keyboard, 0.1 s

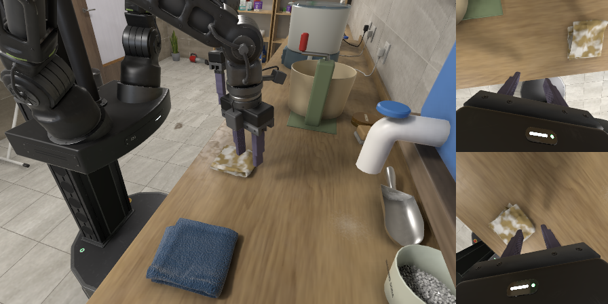R 57 351 488, 12 99 11, 66 0 -75, 46. L 12 319 747, 8 99 -7, -63 0 -78, 60. Camera 1296, 1 58 82, 100 -2 0

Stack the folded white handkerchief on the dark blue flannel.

R> d2 f3 w8 i1 q6
